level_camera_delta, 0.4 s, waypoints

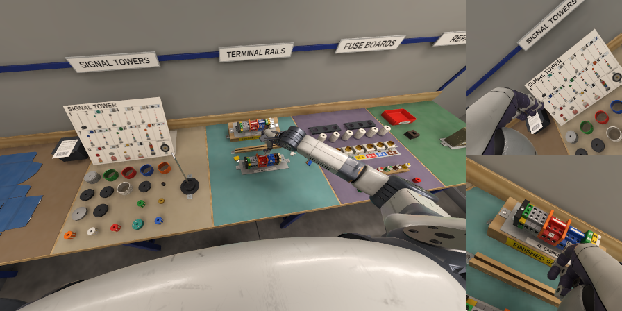R 146 599 482, -21 98 5, -12 -7 99, 30, tips 16 16 109, 16 77 108, 6 44 74, -10 40 66, -22 39 60. L -549 181 176, 0 100 0, 15 0 -99, 96, tips 15 12 123, 21 -106 124, 4 -106 125, -13 -107 122, -28 -104 102. Base. Head -9 54. Camera 702, 0 81 58, 100 0 0

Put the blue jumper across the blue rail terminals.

R598490486499534506493t500507497i501493497m500500499r500500499l500500499 L500499497500500500500 E501500
